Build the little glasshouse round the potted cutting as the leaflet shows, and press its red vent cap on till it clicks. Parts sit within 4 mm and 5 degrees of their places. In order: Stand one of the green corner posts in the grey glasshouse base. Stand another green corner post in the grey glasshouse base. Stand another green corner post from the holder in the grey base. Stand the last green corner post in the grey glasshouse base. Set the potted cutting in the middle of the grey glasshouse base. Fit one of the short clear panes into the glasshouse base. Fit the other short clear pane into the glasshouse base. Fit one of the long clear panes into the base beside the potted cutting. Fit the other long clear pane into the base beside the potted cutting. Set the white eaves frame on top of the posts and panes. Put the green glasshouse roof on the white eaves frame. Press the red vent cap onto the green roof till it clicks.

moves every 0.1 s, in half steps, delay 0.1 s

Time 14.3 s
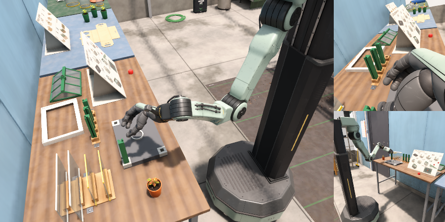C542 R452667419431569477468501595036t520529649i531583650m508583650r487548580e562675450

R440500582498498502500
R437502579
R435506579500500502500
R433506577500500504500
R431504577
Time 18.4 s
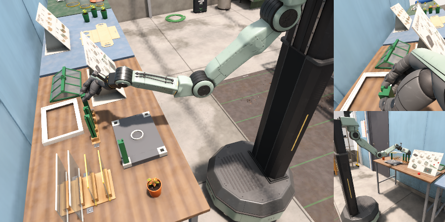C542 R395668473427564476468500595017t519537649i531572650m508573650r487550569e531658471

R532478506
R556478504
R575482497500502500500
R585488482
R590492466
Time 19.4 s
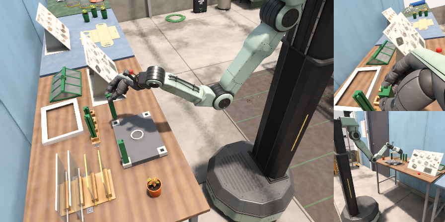C542 R431662461427564478471500596017t519537649i531572650m508573650r487551567e553675467

R576500430
R574500430
R573502428
R573504428500502498500
R574504430
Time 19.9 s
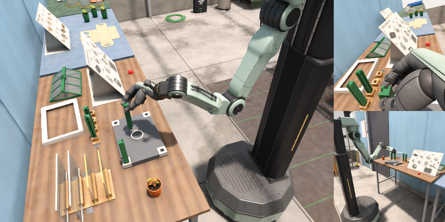C542 R452662442427564478471500596017t519537649i531572650m508573650r487551567e565680460

R576504432500500500500
R578506436
R575508444
R568512451
R559516462
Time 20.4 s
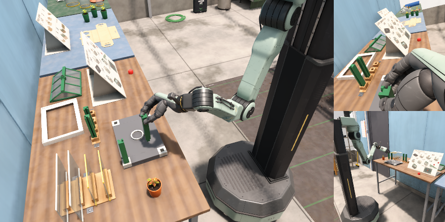C542 R475663424426564479472500596017t519537649i531572650m508573650r487551567e577682455

R551516476
R536518486
R521520492
R510514497
hold
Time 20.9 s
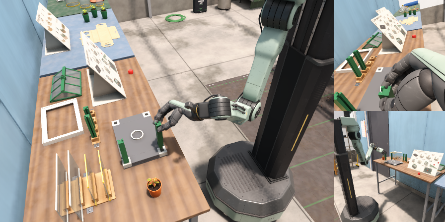C542 R485668419427564479472500596017t519537649i531572650m508573650r487551567e583684456

hold
R498506498500502498500
R498512498
R500514500
R502516500
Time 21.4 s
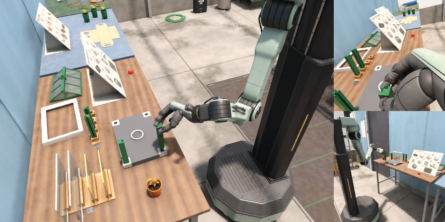C542 R485670418427565479473500596017t519537649i531572650m508573650r487551567e583684456

R500518500t504523493r500501500
R500518500
R500518500
R500516500
hold
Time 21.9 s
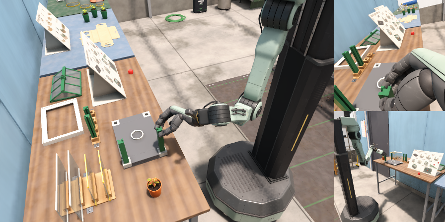C542 R485675418427565479473500596017t520537649i531572650m508573650r487552567e585685459

hold
R500502500
hold
Rt503518495i499490497m500492497
Rt501506499i500497499m500497499
Rt500499500i500501500m500501500
hold
Ri499501500m500501500
Rt500500499m500501500
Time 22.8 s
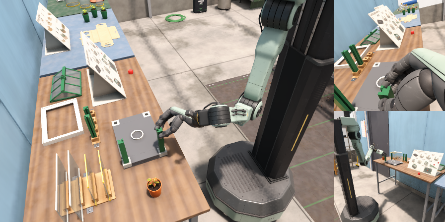C542 R485676419427565479473500596021t520535649i531574651m508575650r487552567e585685459

Rt500497500i500503500m500503500
Rt500493500i500509500m500507500r500498503
Rt500492500i500510499m500508500r500497507
Rt500496500i500507499r500497508
Rt499500500i500502500r500498507
Rr500500505
